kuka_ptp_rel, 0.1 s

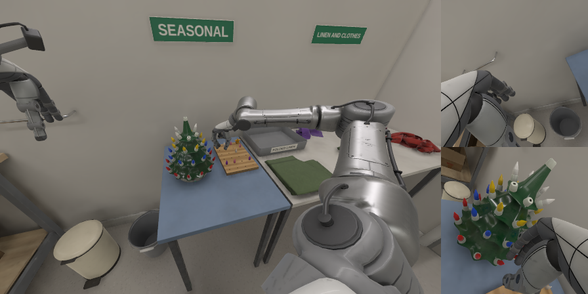R joints 53 94 -54 118 81 -48 20, 607 -430 196, 2 -5 -100, 92 40 -1, 23, tips 15 31 135, 26 70 136, 7 70 135, -11 43 71. L joints 105 51 -59 86 -101 95 -123, 629 72 443, 0 0 -100, -100 0 0, 104, tips 9 10 133, 25 -112 135, 6 -113 135, -11 -113 131. Torso joints 671. Base. Head -37 33. Camera 126 -56 590, 67 -51 -55, -61 -80 0

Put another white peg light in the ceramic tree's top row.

R: PTP_REL {A1 -0.52, A2 -1.00, A3 0.01, A4 -4.46, A5 4.03, A6 0.70, A7 -5.59}
